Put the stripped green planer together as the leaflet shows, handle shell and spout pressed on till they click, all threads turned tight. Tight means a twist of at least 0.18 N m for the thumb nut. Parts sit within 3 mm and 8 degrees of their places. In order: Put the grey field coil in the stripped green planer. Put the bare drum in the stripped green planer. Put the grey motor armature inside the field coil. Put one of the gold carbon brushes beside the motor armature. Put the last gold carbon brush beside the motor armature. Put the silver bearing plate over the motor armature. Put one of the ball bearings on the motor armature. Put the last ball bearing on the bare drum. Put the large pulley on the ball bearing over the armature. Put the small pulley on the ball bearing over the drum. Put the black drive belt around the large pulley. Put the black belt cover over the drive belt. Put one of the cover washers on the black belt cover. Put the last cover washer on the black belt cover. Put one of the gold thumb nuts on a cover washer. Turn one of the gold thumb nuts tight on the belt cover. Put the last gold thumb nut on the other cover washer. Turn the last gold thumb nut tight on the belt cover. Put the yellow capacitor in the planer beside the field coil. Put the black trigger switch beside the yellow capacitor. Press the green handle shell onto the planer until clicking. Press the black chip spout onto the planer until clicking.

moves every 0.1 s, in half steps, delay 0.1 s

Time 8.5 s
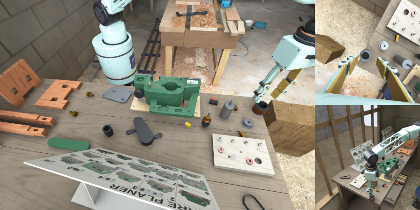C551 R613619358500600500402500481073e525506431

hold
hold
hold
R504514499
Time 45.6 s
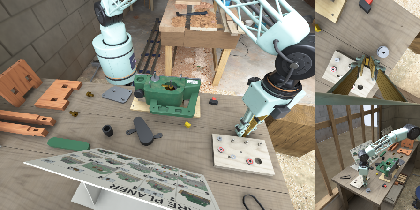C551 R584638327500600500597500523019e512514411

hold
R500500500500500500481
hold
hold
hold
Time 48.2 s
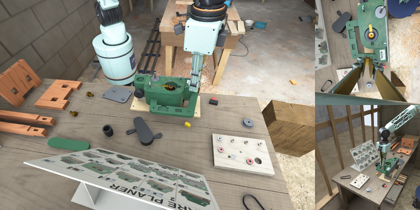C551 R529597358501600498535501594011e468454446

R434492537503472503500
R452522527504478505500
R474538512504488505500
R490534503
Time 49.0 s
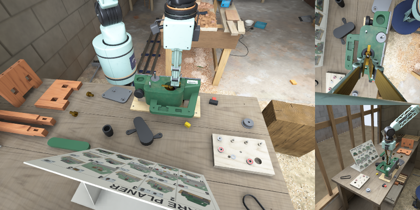C551 R516601365500600500516500599011e463451448

R500504500
R502508499
R502512499500498500500
R500514500
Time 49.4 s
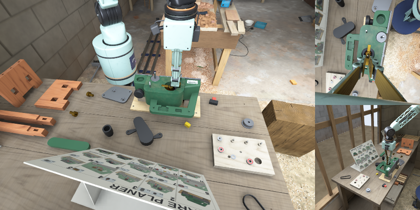C551 R516602365500600500516500599011e464451448

R500512500
R500512500
hold
hold
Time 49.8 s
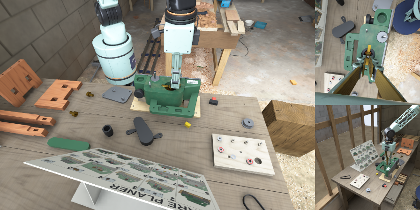C551 R516604365500600500516500599011e465452447

hold
hold
R500500500500500500510
hold
hold
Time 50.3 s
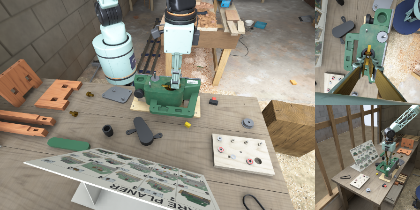C551 R516604365500600500516500599013e464452447

hold
R500498500500500500540
R498482501500500500540
R490468503500502500540
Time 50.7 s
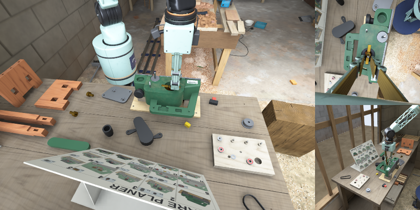C551 R516604365500600500516500599037e464452448

R464466511500502500540
R433478521500504500540
R407490531500506500540
R392500535500508500526
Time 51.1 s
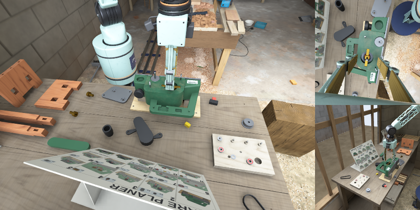C551 R509599367500600499517501599087e459448452

R388506536502508499500
R387506535502508501500
R388506536501508504500
R388506536501510504500
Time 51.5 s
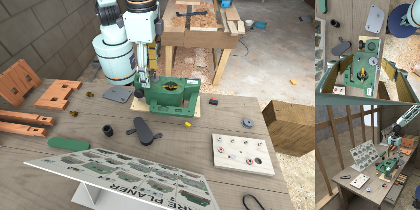C551 R487599374502600499522500597113e446442459

R386510537501510504500
R389516534502510506500
R395532532502508506500
R402550530502508506500
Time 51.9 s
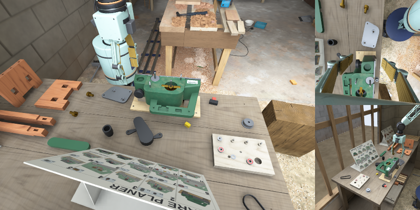C551 R462602382502600499530501595113e434437466

R418576525501508504500
R439590519501508504500
R460596512502506506500
R477588507502504506500
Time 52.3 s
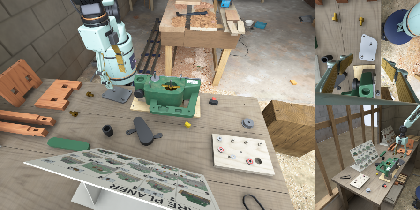C551 R447615387502600499534500594113e430439460

R492566502
R498546501499502502500
R501520502
hold
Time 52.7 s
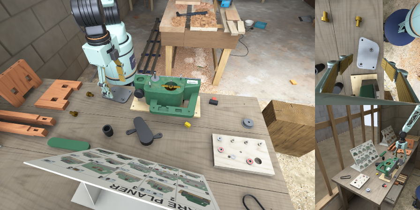C551 R444629388501600500536499593113e432444448

hold
R499500498
hold
hold
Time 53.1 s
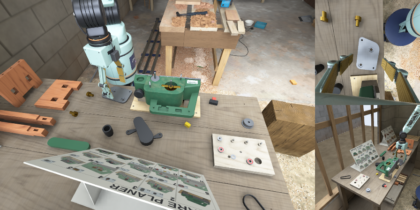C551 R444630388500600500537500593113e432445448

R497510503
R493522504
R491536505
R491540505
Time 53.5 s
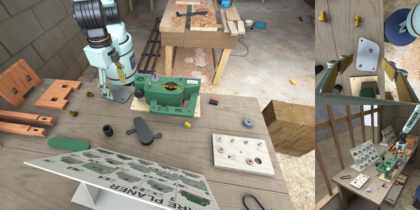C551 R443632388500600500537500593113e432445446

R494536502
R498526501
hold
R500504500
